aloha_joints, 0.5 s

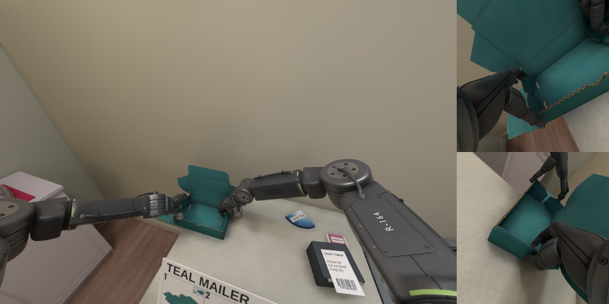R joints 88 23 -123 83 93 -27 -1, 535 -43 844, -6 -12 -99, 48 86 -14, 5, tips 12 29 104, 13 54 104, 5 38 54, -8 36 48, -19 35 43. L joints 86 40 -120 96 41 -37 71, 565 158 856, 0 0 -100, -96 29 0, 81, tips 5 -2 105, 18 -110 89, 3 -113 90, -11 -111 88, -26 -105 70. Torso joints 759. Base. Camera 141 -8 1449, 83 -8 -55, -10 -100 0
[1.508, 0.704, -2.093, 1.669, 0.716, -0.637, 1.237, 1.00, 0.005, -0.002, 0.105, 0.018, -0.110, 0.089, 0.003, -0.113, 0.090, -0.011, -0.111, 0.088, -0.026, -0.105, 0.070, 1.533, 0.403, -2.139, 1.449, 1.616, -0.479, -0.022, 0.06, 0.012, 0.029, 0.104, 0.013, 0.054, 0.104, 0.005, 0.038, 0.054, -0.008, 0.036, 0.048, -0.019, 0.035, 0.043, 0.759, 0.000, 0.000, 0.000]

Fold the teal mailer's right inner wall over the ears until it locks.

[1.509, 0.700, -2.096, 1.663, 0.726, -0.634, 1.230, 1.00, 0.005, -0.006, 0.106, 0.018, -0.110, 0.089, 0.003, -0.110, 0.092, -0.011, -0.110, 0.088, -0.026, -0.105, 0.070, 1.484, 0.540, -2.121, 1.554, 1.441, -0.232, 0.058, 0.00, 0.018, 0.060, 0.087, 0.018, 0.026, 0.090, 0.005, 0.038, 0.054, -0.008, 0.036, 0.047, -0.018, 0.035, 0.043, 0.759, 0.000, 0.000, 0.000]
